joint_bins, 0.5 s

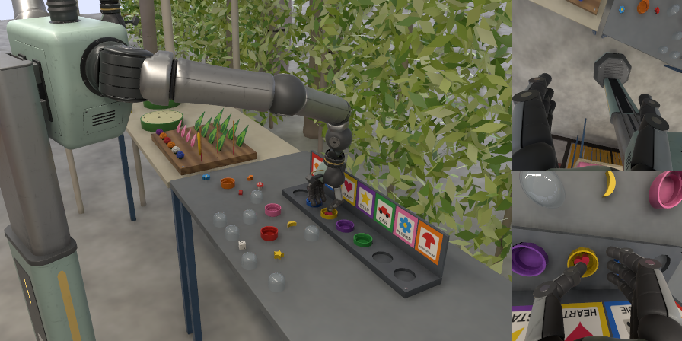R joints 78 36 -105 52 -63 14 22, 624 -339 55, 0 17 -99, 5 98 17, 30, tips 0 -25 145, 23 23 147, 0 23 147, -23 23 147. L joints 164 58 -119 144 -83 51 -101, 300 262 460, -1 -1 -100, 1 -100 1, 126, tips 0 76 145, 23 -74 147, 0 -74 147, -23 -74 147. Torso joints 847. Base. Camera -397 -1148 780, 61 67 -43, 73 -68 -2

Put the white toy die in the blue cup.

130 131 127 127 126 130 124 61 128 128 128 128 128 128 128 128 128 128 128 128 128 128 128 128 128 128 128 255 128 128 128 128 128 128 128 128 128 128 128 128 128 128 128 128
